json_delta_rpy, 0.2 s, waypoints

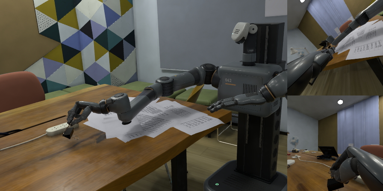R 898 -352 850, 79 -15 -60, 22 -84 50, 0, tips 16 40 123, 24 48 124, 6 52 124, -14 43 56. L 501 165 850, 15 -28 -95, -51 80 -31, 28, tips 57 -103 74, 33 -142 97, 6 -153 101, -22 -144 96. Camera 1401 624 1258, -66 -70 -29, -71 70 -7

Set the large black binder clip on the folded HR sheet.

{"right": {"position": {"x": -0.6, "y": 0.4, "z": 25.2}, "rotation": {"roll": 0.0, "pitch": 0.0, "yaw": 0.1}, "thumb": {"thumb_x": 1.9, "thumb_y": 6.8, "thumb_z": -2.0}, "index": {"index_x": 0.1, "index_y": -3.0, "index_z": -1.0}, "middle": {"middle_x": 0.0, "middle_y": -1.1, "middle_z": -0.5}, "ring": {"ring_x": 0.1, "ring_y": -0.1, "ring_z": 0.2}}, "left": {"position": {"x": -0.8, "y": -0.5, "z": 24.5}, "thumb": {"thumb_x": 0.7, "thumb_y": -0.2, "thumb_z": 0.0}, "index": {"index_x": -0.1, "index_y": 0.1, "index_z": -0.3}, "middle": {"middle_x": 0.0, "middle_y": 0.5, "middle_z": 0.3}}}
